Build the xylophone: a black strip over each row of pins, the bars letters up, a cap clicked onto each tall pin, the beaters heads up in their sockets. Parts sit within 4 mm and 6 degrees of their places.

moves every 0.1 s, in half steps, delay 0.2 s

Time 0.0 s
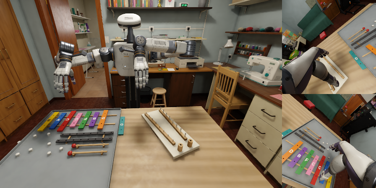C527 R400574415500600500507500400096t515488623i521606624m504606625r487607622l472604602e347560495 L498568417500600500493500600096t515512623i521394624m504394625r487393622l472396602e577530462

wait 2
R504502502502500496500
R511506505503500493500
R517510510506502487500
R524512514510502483500e498496504
R532514517513504477500e497494505
R538514523516506472500e496494509
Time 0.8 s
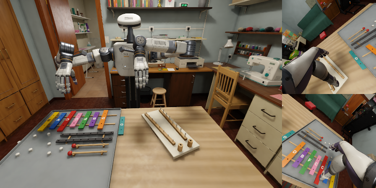C527 R403576417508600504506504400096t515488623i521606624m504606625r487607622l472604602e347560496 L498568417500600500493500600096t515512623i521394624m504394625r487393622l472396602e577530462

R544518528521508466500e495496511
R549516532525508461500e495496511
R553512537530512457500e494494513
R556508540536514453500e493492514
R559502544542518449500e492492516
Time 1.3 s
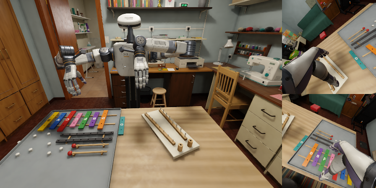C527 R414579424533593518504518402096t515488623i521606624m504606625r487607622l472604602e346559498 L498568417500600500493500600096t515512623i521394624m504394625r487393622l472396602e577530462

R561494545546522446500e495494515
R559486544553528445500e495494515
R555478542559530442500e492490521
R552470536566534441500e493490519
R544462528572538441500e492488521
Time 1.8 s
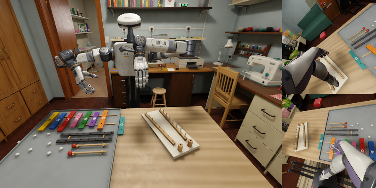C527 R430576435573557537502553415096t515488623i521606624m504606625r487607622l472604602e344557501 L498568417500600500493500600096t515512623i521394624m504394625r487393622l472396602e577530462

R538456518579540442500
R528450507584542440500
R518446491589546438500
R506440469595550437500
R492432447596556433500e491482523
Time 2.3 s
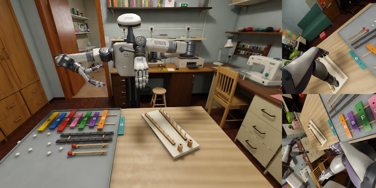C527 R441563439597491523518590461096t515488623i521606624m504606625r487607622l472604602e343555506 L498568417500600500493500600096t515512623i521394624m504394625r487393622l472396602e577530462

R473426423596564429500e492476525
R451426408594572428500
R430438405593572427500
R414454410592572424500
R402476422588568422500
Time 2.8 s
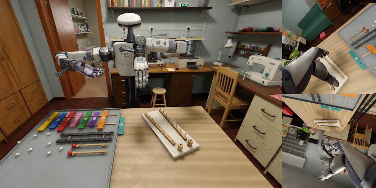C527 R432544417562449440570570512096t515488623i521606624m504606625r487607622l472604602e341550513 L498568417500600500493500600096t515512623i521394624m504394625r487393622l472396602e577530462

R396498439584566421500e497486530
R393520455584564418500e497494530 Le501504498
R399538474581562419500e495498529
R401552490581562414500e498500528 Le501500498
R407570509578562415500e497500530
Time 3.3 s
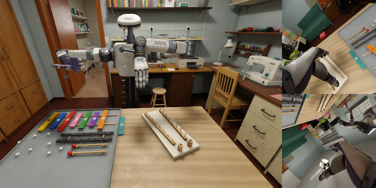C527 R408545402499485401599514497096t515488623i521606624m504606625r487607622l472604602e340547519 L498568417500600500493500600096t515512623i521394624m504394625r487393622l472396602e577531462

R425574526570558423500e496502527
R439578540566556427500e497504525
R454578549561554432500e498506523
R464574556559550437500e499508521
R475570561555548444500e500510518 Le500498500
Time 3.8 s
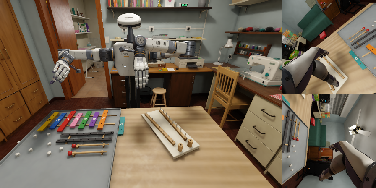C527 R386567409467563430571467437096t515488623i521606624m504606625r487607622l472604602e340548527 L498568417500600500493500600096t515512623i521394624m504394625r487393622l472396602e577531462

R485564564553544450500e502512519
R494554564548540456500e502512514
R499548562542536463500
R503540559537532469500
R504532551533528473500
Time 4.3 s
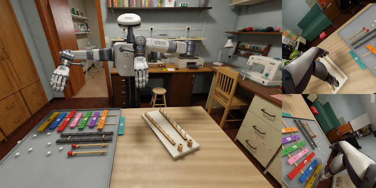C527 R383582425482594470532477408096t515488623i521606624m504606625r487607622l472604602e340550531 L498568417500600500493500600096t515512623i521394624m504394625r487393622l472396602e577530462

R505524545528524478500e503512508
R505518536523518484500
R505514527517512488500
R503510517512508493500
R501504507
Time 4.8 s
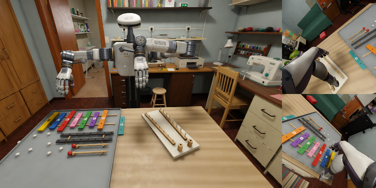C527 R385589438499600497509498400096t515488623i521606624m504606625r487607622l472604602e340552534 L498568417500600500493500600096t515512623i521394624m504394625r487393622l472396602e577530462

R501500503
hold
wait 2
B500500503
B500498511
B500496524
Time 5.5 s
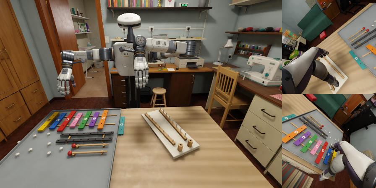C527 R385590439500600500507500400096t515488623i521606624m504606625r487607622l472604602e340552534 L498568417500600500493500600096t515512623i521394624m504394625r487393622l472396602e577530462

B500493537
B499492549
B499490559
B499489567
B498487573
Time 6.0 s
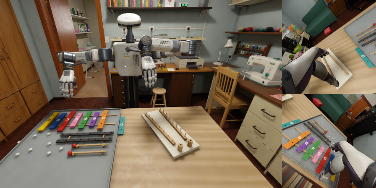C527 R398590426500600500522500402096t515488623i521606624m504606625r487607622l472604602e340552514 L513568421500600500479500598096t515512623i521394624m504394625r487393622l472396602e585530477

B497486578
B496486580
B496487578
B495488577
B495489572
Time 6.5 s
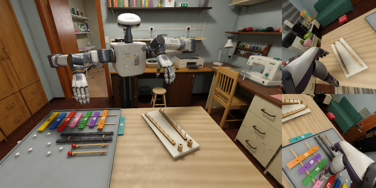C527 R425590410500600500545500411096t515488623i521606624m504606625r487607622l472604602e346552484 L538568433500600500455500589096t515512623i521394624m504394625r487393622l472396602e593530502

B495490564
B495492555
B496494545
B497496533
B498498520
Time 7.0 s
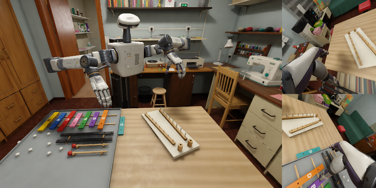C527 R453590403500600500565500424096t515488623i521606624m504606625r487607622l472604602e359552455 L557568452500600500435500576096t515512623i521394624m504394625r487393622l472396602e594530534

hold
hold
hold
hold
hold
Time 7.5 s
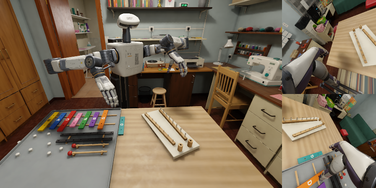C527 R459590403500600500569500427096t515488623i521606624m504606625r487607622l472604602e364552448 L561568457500600500431500573096t515512623i521394624m504394625r487393622l472396602e593530542

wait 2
Ri501500500r500489501l500498501
Ri502500500m501500500r500458494l502476507
Ri502500500m502500500r502437467l506446496
Rm502500500r503449448l507439468
Rl504463454
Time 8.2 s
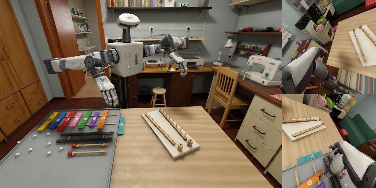C527 R459590403500600500569500427096t515488623i523605624m505606625r488563614l474577609e364552448 L561568457500600500431500573096t515512623i521394624m504394625r487393622l472396602e593530542

Rl502489463
Rl500500484
Rt500501500i501499500m500499500r500501495l501500495
R496502498500502500500t500512501i501485501m500488500l500500498 L504500511500504500500
R490504493500506500500i500485501 L509500527500508500500
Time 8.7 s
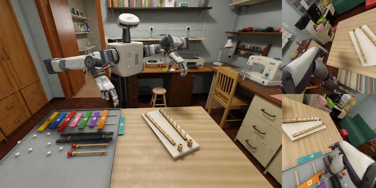C527 R459590403500600500569500427096t515488623i523605624m506606625r490539570l479539561e364552448 L561568457500600500431500573096t515512623i521394624m504394625r487393622l472396602e593530542

R483508490500510500500t500514501i500487500m500488500 L517500548500516500500
R480508486500514500500t500511500i500488500m500488500 L524500565500522500500
R475510483500516500500t500512500i500488500m500488500 L531500584500528500500
R473512483500518500500t500513500i500488500m500488500 L538500598500532500500
R467516477500520500500t500512500i500488500m500488500 L539500608500536500500
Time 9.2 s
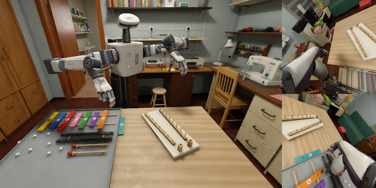C527 R455591400500600500562500422062t515508624i524582625m506586625r490540566l479539560e363552450 L565568469500600500442500582096t515512623i521394624m504394625r487393622l472396602e598533558

R463518476500524500500t500510500i500490500m500488500 L539498608500536500500
R458520471500526500500t500509500i500495500m500489500 L535500599502532501500
R457520470499526502500t500502500i500497500m500495500 L531500584502526501500
R456522468499526502500t500503500m500497500 L523500562502522501500
R456524468500528500500t500502499i500498499m500498499e494510513 L518500546500516500500
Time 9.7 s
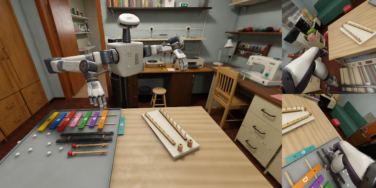C527 R446596394500600500546500411032t515522625i524570625m506570625r490540566l479539560e361552454 L574568494500600500467500594096t515512623i521394624m504394625r487393622l472396602e599540591

R457530469500528500500t501512498i499494499m500493498r500500498l500500498 L511500528500510500500
R457534469500528500500t500505499i500497499m500497499r500500499l500500499
R457540470500526500500t501511498i499495499m500495499r500500497l500501498
R458544471500526500500t499496501i500503501m500504501r500500501l500500501
R462552473499524502500
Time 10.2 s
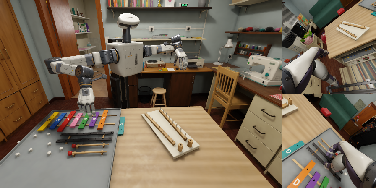C527 R436602387500600500526500403020t516530623i523565624m506565624r490540565l478539558e359554456 L577568500500600500475500597096t515512623i521394624m504394625r487393622l472396602e597542600

R466556475499522502500
R473556483500518500500
R481552489500512500500
R490546493500506500500
R495540496500504500500
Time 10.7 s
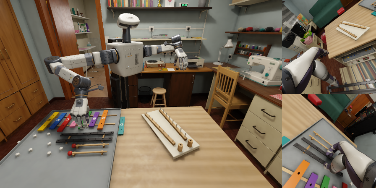C527 R428615381500600500508500400027t515526624i523568625m506568625r490540566l478539559e360553456 L577568500500600500475500597096t515512623i521394624m504394625r487393622l472396602e597542600

R497534496e503506495
R498528499
R500518500
hold
hold
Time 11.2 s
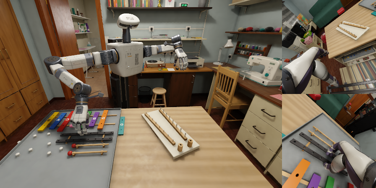C527 R427624380500600500505500400027t515526624i523568625m506568625r490540566l478539559e361553454 L577568500500600500475500597096t515512623i521394624m504394625r487393622l472396602e597542600

R500500500
hold
R500504500
R500512500
R500522500
R500526500
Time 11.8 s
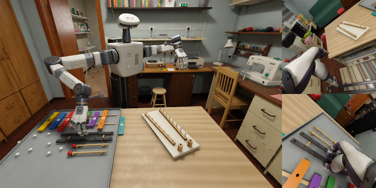C527 R427625381500600500505500400027t515526624i523568625m506568625r490540566l478539559e361553453 L577568500500600500475500597096t515512623i521394624m504394625r487393622l472396602e597542600

R500522500498500499500t500505500i500495500m500496500
R500516500
Ri500495500m500496500
R500504500t500504500i500495500m500496500
Ri500495500m500496500
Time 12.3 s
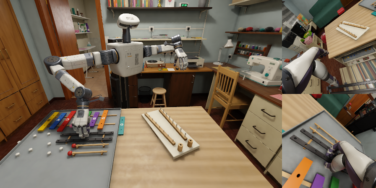C527 R427630380500600500505500400019t515530624i523563626m506565625r490540566l478539559e362552452 L577568500500600500475500597096t515512623i521394624m504394625r487393622l472396602e597542600

Rt500504500i500494500m500496500
Rt500499500i500499499m500496500
Ri500500499m500496500
R500490500t500503499i500497499m501500500
R500472500t501509498i500495499m500499499r500500499l501500499
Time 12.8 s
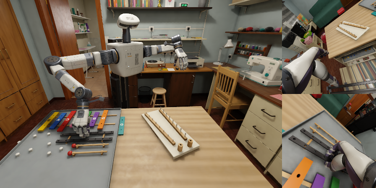C527 R427630380500600500505500400014t515531625i524559626m506560625r490540566l478539559e362552452 L577568500500600500475500597096t515512623i521394624m504394625r487393622l472396602e597542600

R504448500500502500500t501513497i499493499m500498498r500500497l501500497
R513430502499504502500t502514496i499493498m499495497
R536422504499510502500t502512497r500500497l501500497
R565426507500520500500r500500497l501501498
R595438510503530499500i498492498r500500497l501501498
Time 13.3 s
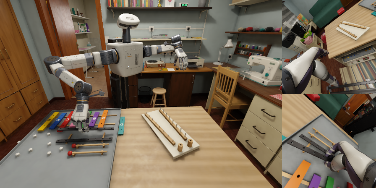C527 R429618381500600499502499400011t515533624i524558626m506560625r490540563l479539556e361552452 L577568500500600500475500597096t515512623i521394624m504394625r487393622l472396602e597542600

R610456511502536501500m500495499r500500497l500500498
R618474512502540501500
R623486512500540500500r500500497l500500498e625472391
R625494513500540500500e639470400
R624498515500540500500e648472413
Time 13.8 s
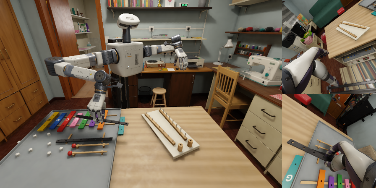C527 R452608383500600500476500403011t515532625i524558626m506560625r491540560l479539554e376549435 L577568500500600500475500597096t515512623i521394624m504394625r487393622l472396602e597542600

R622500514502542501500i499493497m500496498r499501499l500501499e654478429
R622500514500540500500
R625500513500540500500
R624500515500540500500r500501499l500501499
R624502515501540498500e655498490
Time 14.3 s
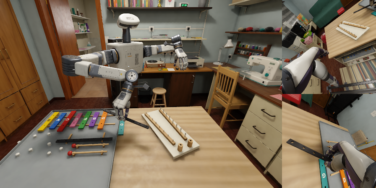C527 R482607387500600500445500417011t515532625i524558626m506560625r490541557l479541552e411543414 L577569500500600500475500597096t515512623i521394624m504394625r487393622l472396602e597542600

R624506515501540498500e653490504
R619512515500538500500r500502499e653490518
R616520513500538500500e647494530
R599532512500532500500e629512535
R578542508499526497500
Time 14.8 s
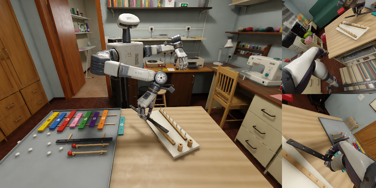C527 R515610390500600501418501442011t515532625i524558626m506560625r490543556l478542551e456542414 L577568500500600500475500597096t515512623i521394624m504394625r487393622l472396602e597542600

R547546505499516497500
R522540500
R505526498500502500500
R500512500
hold
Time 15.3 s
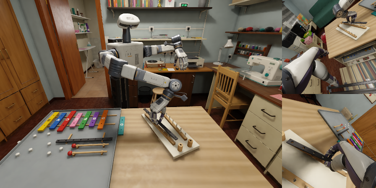C527 R526619391501600501411501454011t515532625i524558626m506560625r490543556l478542551e471548419 L577568500500600500475500597096t515512623i521394624m504394625r487393622l472396602e597542600

hold
R500500500498502499500t503512496i498492497
R499502502491510500500
R499504506487514500500
R499506506488512501500
R501510503496506500500
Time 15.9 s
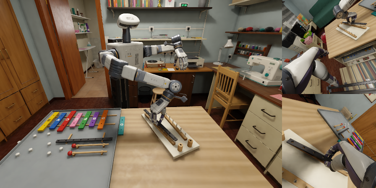C527 R526620392501600497410499457011t515532624i524558626m506559625r490543556l478542551e472550420 L577568500500600500475500597096t515512623i521394624m504394625r487393622l472396602e597542600

R500512500
R500512500
R500510500
R500512500
R500512500
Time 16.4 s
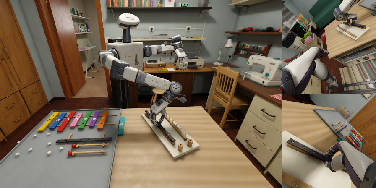C527 R526622392500600494408498461011t515532624i524558626m506559625r490543556l478542551e473551420 L577568500500600500475500597096t515512623i521394624m504394625r487393622l472396602e597542600

R500512500
hold
hold
hold
Rt502508498i499494498m500497499
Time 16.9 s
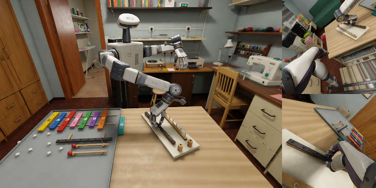C527 R526625392500600494408498461011t515532624i524558626m506559625r490543556l478542551e473553420 L577568500500600500475500597096t515512623i521394624m504394625r487393622l472396602e597542600

Rt501502500i500498500m500499500
Rt500499500i500501500m500501500
Rt500497500i500503500m500504500
Rt500495500i500507500m500506500
Rt500494500i500509500m500506500r500499502l501498503
Rt500498500i500506500r500498506l500498505
Rr500498504l500499504
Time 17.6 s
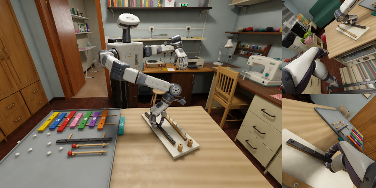C527 R526625392500600494408498461023t515527625i524565626m506565625r490543556l478541551e473553420 L577568500500600500475500597096t515512623i521394624m504394625r487393622l472396602e597542600

R500496500r500497504l500499502
R500480500r500498503l500500502
R498460499r500499503e495474496
R487440496500496500500e477460489
R469432492500488500500t500499500i500501500m500501500r500500502l501500502e457452479
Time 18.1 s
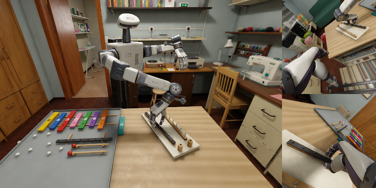C527 R526621392501600494408498461025t515527625i524567626m506567625r490539563l478539557e472550420 L577568500500600500475500597096t515512623i521394624m504394625r487393622l472396602e597542600

R434440484502476501500r500500502e414450468
R404454478502466501500
R382472473502460501500r500501501l500500501
R379484471502458501500
R379492471504458502500e354480490
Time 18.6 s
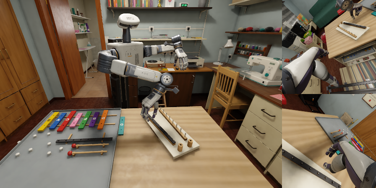C527 R509608388501600495419498442027t515526625i524568626m506568625r490539566l479539559e450540413 L577569500500600500475500597096t515512623i521394624m504394625r487393622l472396602e597542600

R380496473504458502500
R380498473504458502500
R380502473502456501500
R381502472501456503500
R378500473501458503500
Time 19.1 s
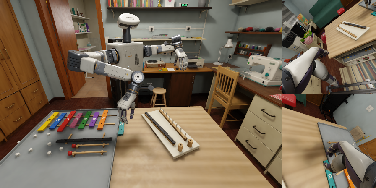C527 R483607382502600498441499419027t515526625i524568626m506568625r490540566l479539559e420538413 L577568500500600500475500597096t515512623i521394624m504394625r487393622l472396602e597542600

R380500473501458503500
R380504473502458501500
R381510472501458503500
R381518472501458503500
R387532472499460502500e414548592
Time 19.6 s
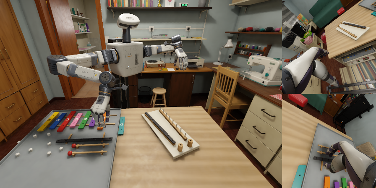C527 R450608375501600500478500403027t515526625i524568626m506568625r490540566l479539559e379548432 L577568500500600500475500597096t515512623i521394624m504394625r487393622l472396602e597542600

R398546476499464502500e436542578
R425558482500472500500
R452562490500482500500
R478554496
R492542498499496502500
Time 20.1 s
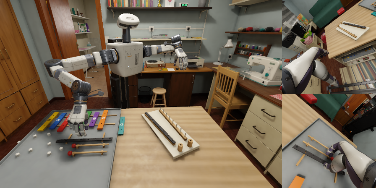C527 R429619370501600500504500400027t515526625i524568626m506568625r490540566l479539559e365556448 L577568500500600500475500597096t515512623i521394624m504394625r487393622l472396602e597542600

R501522498
R500508500
R500500500
hold
hold
R500506500
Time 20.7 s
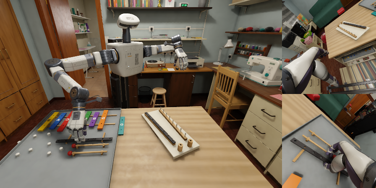C527 R427625370500600500506500400027t515526625i524568626m506568625r490540566l479539559e365555448 L577568500500600500475500597096t515512623i521394624m504394625r487393622l472396602e597542600

R500516500500502500500
R500524500
R500524500t500502500i500497500m500499500
R501518498t500506500i500493500m500495500
R500512500
R499510502t500505500i500493499m500495500
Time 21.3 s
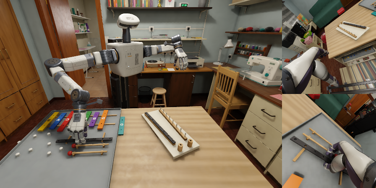C527 R427629369500600500505500400025t515527625i524567626m506567625r490540566l479539559e366555446 L577568500500600500475500597096t515512623i521394624m504394625r487393622l472396602e597542600

Rt500505500i500493499m500495500
Rt500505500i500496500m500496501
Rt500500499i499500500m500495500
Rt500504498i499498499m500499499
Rt501509497i499495498m500498498r500500499l500500499
